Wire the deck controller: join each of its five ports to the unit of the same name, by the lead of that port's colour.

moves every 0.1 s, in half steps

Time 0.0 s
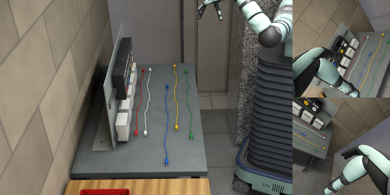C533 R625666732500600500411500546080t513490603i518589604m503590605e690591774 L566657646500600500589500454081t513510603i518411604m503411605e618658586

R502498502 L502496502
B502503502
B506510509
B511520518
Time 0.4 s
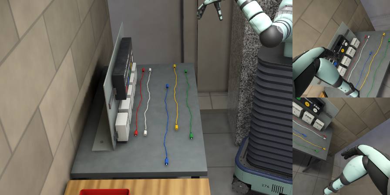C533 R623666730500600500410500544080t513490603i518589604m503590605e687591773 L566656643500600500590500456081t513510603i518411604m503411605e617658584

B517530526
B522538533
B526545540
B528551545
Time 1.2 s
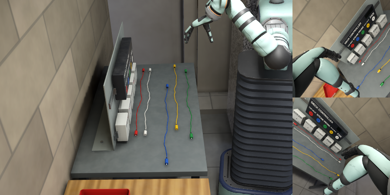C533 R578666681500600500402500520080t513490603i518589604m503590605e633590742 L546657581500600500598500481081t513510603i518411604m503411605e612658541

B527551544
B525545539
B522538533
B517530526
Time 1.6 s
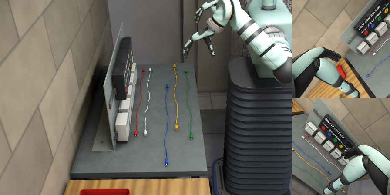C533 R564666655500600500400500508080t513490603i518589604m503590605e610590722 L542657553500600501600500492081t513510603i518411604m503411605e613658520

B512520518
B506510509
hold
hold
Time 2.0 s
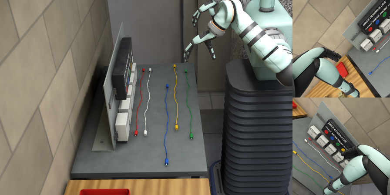C533 R562666651500600500400500506080t513490603i518589604m503590605e604590716 L543657548500600500600500494081t513510603i518411604m503411605e614657514

hold
hold
hold
hold
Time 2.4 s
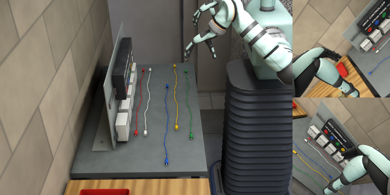C533 R562666651500600500400500506080t513490603i518589604m503590605e604590715 L543657548500600500600500494081t513510603i518411604m503411605e614658514

hold
hold
hold
hold
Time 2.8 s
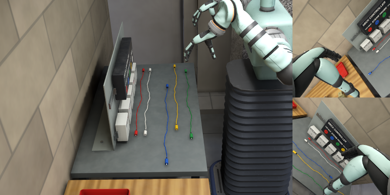C533 R562666651500600500400500506080t513490603i518589604m503590605e604591716 L543657548500600500600500494081t513510603i518411604m503411605e614658514

R502502502e488510502 L502502502
R500516500e467530511 L500516500e502516500
R498532500e452552517 L498530500e500530500
R498542502500500498500e446564518 L496542503e498544500
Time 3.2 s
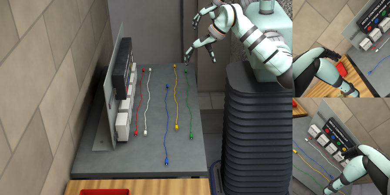C533 R562671651500600500400500506080t513490603i518589604m503590605e598596718 L543662548500600500600500494081t513510603i518411604m503411605e614661514

R499552504e447568511 L499552504e498552498
R501546504e464558505 L501544504500500498500e496550499
R502538502e482546500 L502538502e494546499
R504534501e488542500 L504534501e496544501
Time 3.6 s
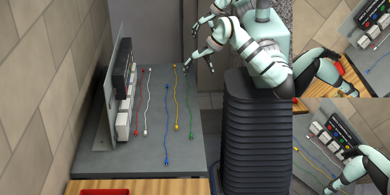C533 R561682651501600500400501506080t513490603i518589604m503590605e589609720 L542673548501600500600499494081t513510603i518411604m503411605e614672514

R504538501e482546500 L506534501e496544501
R498540502500500498500e478550503 L505532503e494544501
R490548503499500496500e474552502 L503534504e494546499
R486546504499500496500e478550501 L502532502e494544501
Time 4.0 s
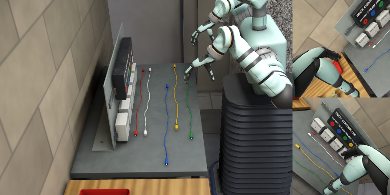C533 R560692651503600500400503506080t513490603i518589604m503590605e585620720 L542682548501600500600499494081t513510603i518411604m503411605e612682514

R492530503499500496500e486540504 L504518501500500502500e494536501
Re494520503 Le498516500
hold
hold
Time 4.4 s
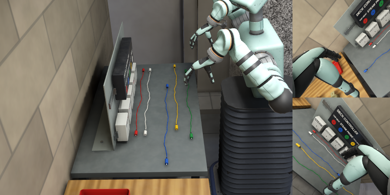C533 R559694651504600500400504506080t513490603i518589604m503590605e583625721 L543683548500600500600500494081t513510603i518411604m503411605e612687514

hold
hold
L500498502
Li499500500m500507500
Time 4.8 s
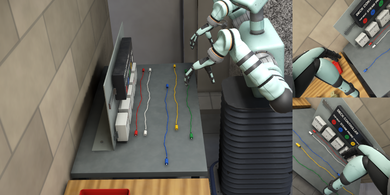C533 R559695651504600500400504506080t513490603i518589604m503590605e583625721 L543683548500600500600500494081t513510603i518411604m503411605e612686514

Li497500500m500525495
Li496500500m501545478
Li496500500m502545461
Lm501529463
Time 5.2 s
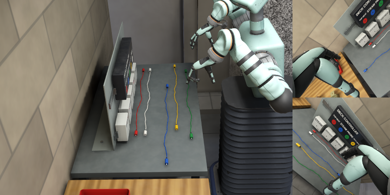C533 R559695651504600500400504506080t513490603i518589604m503590605e583625721 L543683548500600500600500494063t513510603i514412604m504459578e612687514

Lm500511477
Lm501503493
Lm500500497
hold
Ri499500500m500493500
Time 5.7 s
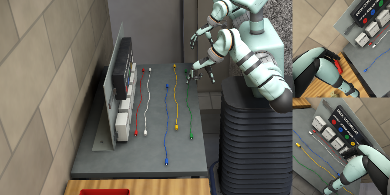C533 R559695651504600500400504506080t513490603i518589604m503590605e583625721 L543683548500600500600500494060t513511603i513412604m505463563e612687514

Ri497500500m500474495 Lm500500499
Ri496500500m501455478
Ri496500500m502455461
Rm501472462
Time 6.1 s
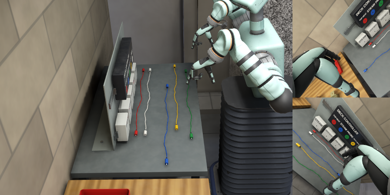C533 R559695651504600500400504506063t513490603i514588604m504541578e583625721 L543683548500600500600500494060t513511603i513412604m505463562e612687514

Rm500491478
Rm501498492
Rm500499497
hold
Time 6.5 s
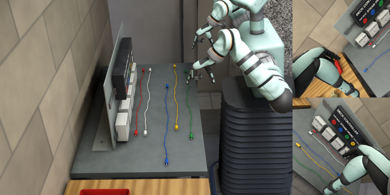C533 R559695651504600500400504506060t513489603i513588604m505537563e583625721 L543683548500600500600500494060t513511603i513412604m505463562e612687514

L500502498498500500500
L494516485494500501500
L485534468490498501500e499532496
L476552455486500500500e494542497
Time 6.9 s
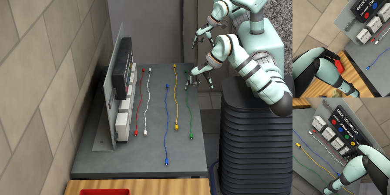C533 R559695651504600500400504506060t513489603i513588604m505536562e583625721 L540689542500600495600500495060t513511603i513412604m505463562e612690513

L502496502500500500500
hold
hold
hold
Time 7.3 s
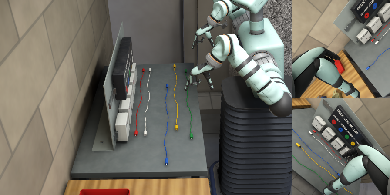C533 R559695651504600500400504506060t513489603i513588604m505536562e583625721 L541687544500600496600500495060t513511603i513412604m505463562e612690513

L502498502
hold
hold
R498498500500496500500
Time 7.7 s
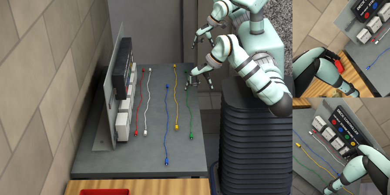C533 R559695651504600500400504506060t513489603i513588604m505536562e583625721 L541688543500600497600500495060t513511603i513412604m505463562e612690513

R492500499502488502500e478514503
R485504496505482503500e464524505
R477506493505476503500e454532506
R468506490505472505500e445544512
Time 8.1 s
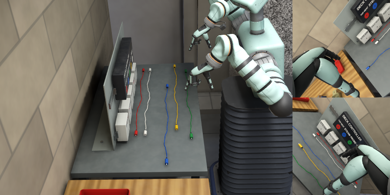C533 R554696649502600504400502490060t513489603i513588604m505536562e576630722 L541687544500600497600500495060t513511603i513412604m505463562e612690513

R460508489503468508500e438556517
R452510490503466510500e434570521
R445508494502466514500e433584523
R435508497500466518500e433598529
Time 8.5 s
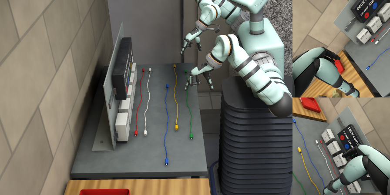C533 R542698647492600506406495465060t513489603i513588604m505536562e562645726 L541688544500600497600500495060t513511603i513412604m505463562e612690513

R424508506499472522500e438614531
R416512520499478524500e448624533
R406518537502486526500e461634540 Le500500500
R401524556504496528500e475640542
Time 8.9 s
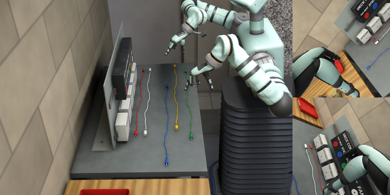C533 R521702652474597505415479452060t513489603i513588604m505536562e551671735 L541688544500600497600500495060t513511603i513412604m505463562e612690513

R400532580508506527500e492646542
R403542604514514526500e508648543
R411556629521524521500e524644539
R426570650526530515500e540638539
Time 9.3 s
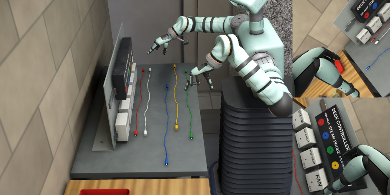C533 R500712677461590520413471460060t513489603i513588604m505536562e553702744 L541688544500600497600500495060t513511603i513412604m505463562e612691513

R446578665532534510500e556626537
R471584674535538503500e565616533
R494584674538540497500e571600529
R515582668539538491500e572588522
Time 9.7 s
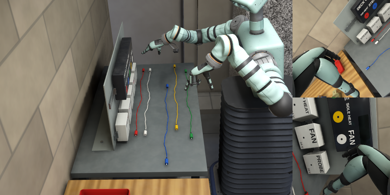C533 R495731716471581552404480479060t513489603i513588604m505536562e567728752 L541688544500600497600500495060t513511603i513412604m505463562e612691513

R532574655539536487500e571572518
R543566637534532483500e565560515
R546554617530528484500e558546510
R545542593526522484500e547536506
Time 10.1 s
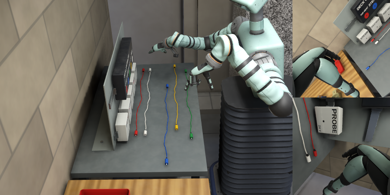C533 R505744745495567574400495497060t513489603i513588604m505536562e582741757 L541687544500600497600500495060t513511603i513412604m505463562e612691513

R537528566518516487500e535524503
R526516541511512492500e520514501
R513504518506506497500e508506499
R505500505
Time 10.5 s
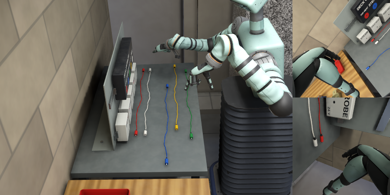C533 R509748753503562579400500504060t513489603i513588604m505536562e588744757 L541688544500600497600500495060t513511603i513412604m505463562e612690513

hold
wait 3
R502496500
R504494499
hold
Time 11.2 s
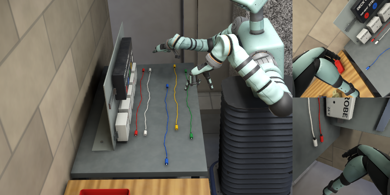C533 R510747753503562579400500504060t513489603i513588604m505536562e588745757 L541688544500600497600500495060t513511603i513412604m505463562e612690513

hold
hold
hold
Le486512500
Le472526500
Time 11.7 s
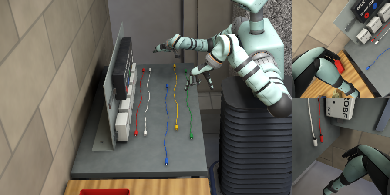C533 R510747753503562579400500504060t513489603i513588604m505536562e588745757 L541688544500600497600500495060t513511603i513412604m505463562e611692513

Le470528500
Le470524500
R502498502t500504501i500496501 L501500504498500500500t500496501i500504501e474522504
R498500502t500509501i500490501 L492512513494500501500t500491501i500510501e480514503
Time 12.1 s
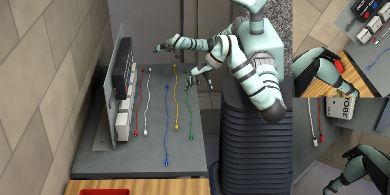C533 R509747753503562579400500504057t513491604i513585605m505536562e588745757 L540688544500600495600500495057t513509604i513415605m505463562e604697514

R494504503t500511501i500488501e496504499 L481526527488500502500t500489501i500512501e482504502
R490508503t500513500i500491499e496492501 L469542541482500500500t500487500i500509499e478498503
R486510504t500512500i500492499 L459556552478500501500t500488500i500508499
R486512502500500500500t500512500i500490500 L454566559474502504500t500488500i500510500
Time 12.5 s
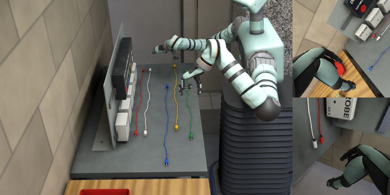C533 R507750753503562579400500504036t513506604i513572605m505536562e587744757 L532699553500598481600499495036t513494604i513428605m505463562e600696515

R484514502t500513500i500487500 L450570561474502504500t500487500i500513500e459462512
R484514502t500512500i500488500 L450570559474500504500t500488500i500512500e434478517
R484512502500500500500t500509500i500495500 L450572559474500504500t500491500i500505500e409518527
R484514502t500498500i500498500 L448572562474502504500t500502500i500502500e391550541
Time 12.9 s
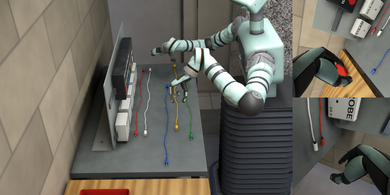C533 R503753754504561579400500504017t513518605i513561605m505536562e585743757 L521716565498592461600500495018t513482605i513439605m505463562e586692519

R482512500t501509498i501486497m500500499 L446570562474502502500t501491498i501514497m500500499e390562554
R484512500t500501500i500497500m501500500 L448570564472502502500t500499500i500503500m501500500e398564565
R486512502t501510498i501491498 L450570563472502504500t501490498i501509498m500500499
R486512504t499499501i499505501m500500501 L450572561474502504500t499501501i499495501m500500501
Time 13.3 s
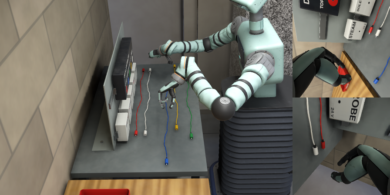C533 R499757754504561579400500505009t513523604i514553604m506536562e583742756 L508731578497582443600500494010t513477604i514447604m505463562e564705532

R484512502 L450574561474502504500
R482514500 L448574560476502503500
R482514500 L447574556478502503500
R484514500 L447576552478502503500
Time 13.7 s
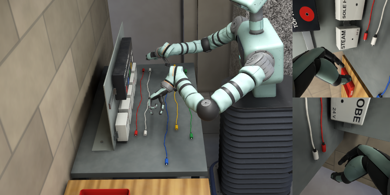C533 R494761754504561579400500505014t513520605i513558605m505536563e580742754 L496747590495570429600500493014t513480605i513442605m505463563e552718549

R484514500 L446574548482502502500
R484514500 L447570540486502502500
R486512500 L452564533490502501500
R490508499 L465546523494502501500
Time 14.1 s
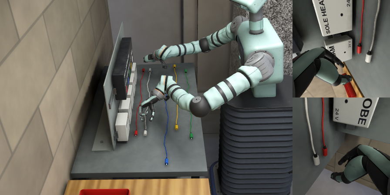C533 R490764754504562579400500505014t513520605i513558605m505536563e578741753 L485762598495562422600500493015t513480605i513442605m505463563e546724564

R494504499 L478528513
L491512505
L500502500
L504498497500500500500
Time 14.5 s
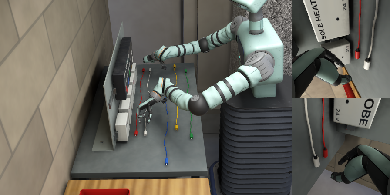C533 R490765754504562579400500504014t513520605i513558605m505536563e577741752 L482765599494562421600500493015t513480605i513442605m505463563e545724568

hold
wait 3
L504496499
L506494499
hold
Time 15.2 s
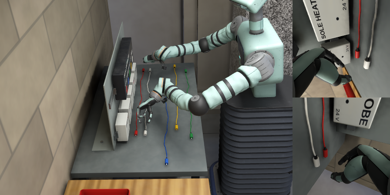C533 R490765754504562579400500504014t513520605i513558605m505536563e577741752 L483765599494562421600500493015t513480605i513442605m505463563e545724568

hold
R502510500 L502514498
R502526500 L499530496
R502540502 L499542496500498502500
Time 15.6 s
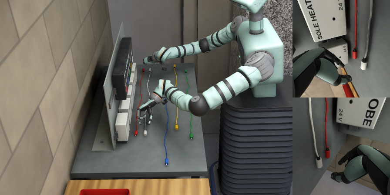C533 R490768755504562579400500504014t513520605i513558605m505536563e578742752 L483768599494561421600500493015t513480605i513442605m505463563e546726568

R502544502e499506494 L501548496
R502540500e497504494 L502542498
R502530500e497504494 L502530498
R504524497e497504492 L502524498
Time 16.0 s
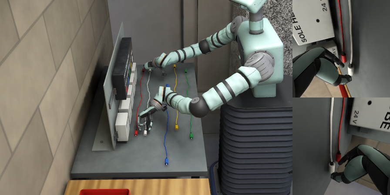C533 R490778755504561579400500504014t513520605i513558605m505536563e578743751 L482778598495561421600501494015t513480605i513442605m505463563e547729571

R504518497e497504492 L502520498
R502508500e497502494 L504510499
R502500500e495500497
Re496498499
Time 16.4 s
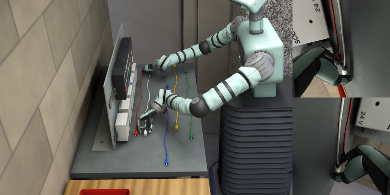C533 R490781755504562579400500504014t513520605i513558605m505536563e578744750 L482781598495561421600501494015t513480605i513442605m505463563e547730571

hold
R502496500
hold
Rt500507500i500495500 Lt500493500i500505500
R504496497i500490500 L504496501i500510500
Ri500492500 L505496503i500508500
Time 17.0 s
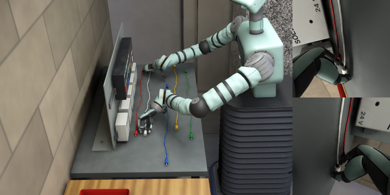C533 R490780755504562579400500504008t513524605i513554605m505536563e578744751 L483781598495562421600501494009t513476605i513446605m505463563e547730571

Rt500506500 Lt500494500
Rt501507498i501495498 Lt501493498i501505498m500500499
Rt502517494i503485494m500500498 Lt502482494i503515494m500500497
Rt503526488i505475488m500500497 Lt503474488i505525488
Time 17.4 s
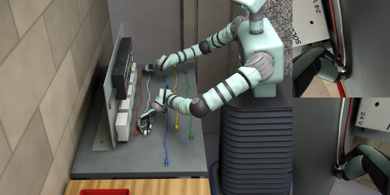C533 R490780755504562579400500504003t513528605i513550605m505536562e578744751 L483781599495562421600501494003t513472605i513450605m505463562e547730572

Rt503527487i505474486 Lt503473487i505526486m500500497
Rt503527487i505473486m500500497 Lt503473487i505528486m500500497
R502496498m500500497
R503488495500498502500 L504488501500502500500m500500497
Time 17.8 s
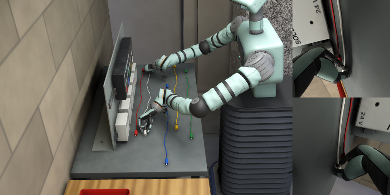C533 R490781755504562579400500504001t513529604i513550605m505537559e578744751 L483781599495562421600501494002t513471604i513450605m505463558e547730572

R507474491500492502500m500500497 L507474507500508500500
R510460483500484500500 L512462516500516500500t503474488i505526487m500500497
R512446472500476500500 L516450526500524500500t503476489i505524488
R513438466502470500500m500500498 L516452542500530500500t503477490i504523489m500500498
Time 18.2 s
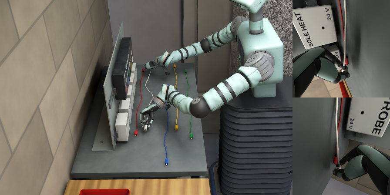C533 R491773751494562579400500493001t513529604i513550605m505537556e581742755 L484773603486562423598500482002t513471604i513450605m505463555e547727568

R513442460502468500500 L516464556500534500500t503478491i504522490m500500498
R510448454500466500500e506470529 L515476567500534500500t503479491e487480510
R508452453500464500500m500501498 L514484571500534500500i504521490m500499498e486480516
R508454453500464500500 L512488573500536500500t503480492e487484520
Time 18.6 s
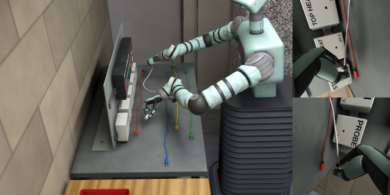C533 R492762741474561575406500467001t513529604i513550605m505537554e584736762 L487768617466561429590500457002t513471604i513450605m505463553e545723569

R509454450500464500500 L514490575500538500500e489486520
R509454450500464500500 L514492575502536500500t503478491i505522490e489486522
R509456450500462500500 L514492575502536500500t503476490i505523489e487484526
R507458451500462500500 L514494575500536500500t503476489
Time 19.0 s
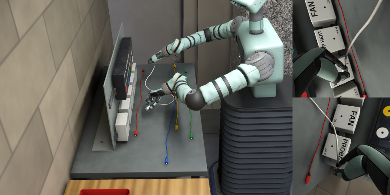C533 R493752730454561565418500442002t513529604i513550605m505538553e584729767 L489767634448561441575500434003t513472604i513450605m505462553e542720574

R507458451498464500500 L512494575500536500500
R507456451498464500500 L513496577500538498500
R508458453500464498500 L512494575502538500500t503475489i505524488e488480530
R505458451500464500500 L510494575502536500500e490478532
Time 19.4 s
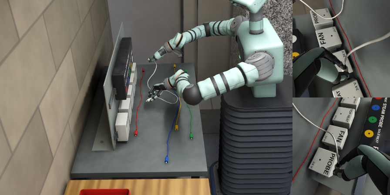C533 R494744719439561550437500422002t513529604i513550605m505538553e584722770 L491766652433561457554500416003t513471604i513450605m505462553e540717580

R503458451500464500500 L510496573502536500500e492482533
R504458453500464500500 L508496574502536500500e492482533
R501460451500462500500 L506498574500536500500
R498462454500462500500 L504498572500536500500
